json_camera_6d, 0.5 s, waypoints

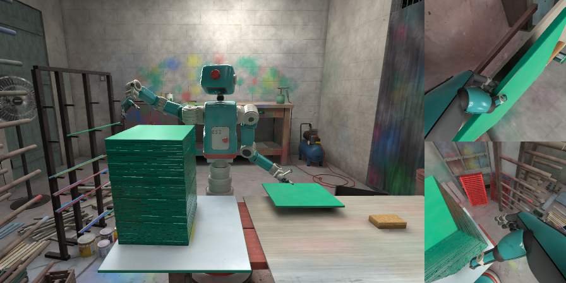R -372 -135 1120, 59 71 -39, -81 49 -32, 63, tips 10 -8 81, 14 69 82, 3 70 83, -8 70 80, -19 69 68. L 415 226 1254, 25 -10 -96, -12 -99 8, 5, tips 10 -25 82, 14 -39 83, 3 -39 82, -8 -38 81, -18 -35 72. Camera 549, 0 -98 -22
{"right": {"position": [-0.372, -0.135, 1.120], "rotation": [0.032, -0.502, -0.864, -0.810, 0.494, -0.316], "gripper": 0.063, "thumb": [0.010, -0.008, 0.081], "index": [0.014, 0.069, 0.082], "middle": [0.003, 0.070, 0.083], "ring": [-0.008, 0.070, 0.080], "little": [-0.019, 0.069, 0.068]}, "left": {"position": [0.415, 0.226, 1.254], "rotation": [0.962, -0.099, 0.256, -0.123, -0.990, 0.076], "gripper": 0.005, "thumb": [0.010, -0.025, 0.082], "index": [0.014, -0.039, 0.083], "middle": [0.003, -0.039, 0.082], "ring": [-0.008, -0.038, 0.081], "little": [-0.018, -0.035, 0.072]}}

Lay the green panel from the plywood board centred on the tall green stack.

{"right": {"position": [-0.372, -0.144, 1.117], "rotation": [0.031, -0.502, -0.865, -0.809, 0.495, -0.316], "gripper": 0.063, "thumb": [0.010, -0.008, 0.081], "index": [0.014, 0.069, 0.082], "middle": [0.003, 0.070, 0.083], "ring": [-0.008, 0.070, 0.080], "little": [-0.019, 0.069, 0.068]}, "left": {"position": [0.415, 0.215, 1.251], "rotation": [0.962, -0.096, 0.257, -0.123, -0.988, 0.090], "gripper": 0.000, "thumb": [0.016, -0.058, 0.057], "index": [0.012, -0.017, 0.071], "middle": [0.003, -0.028, 0.077], "ring": [-0.007, -0.029, 0.077], "little": [-0.018, -0.033, 0.071]}}
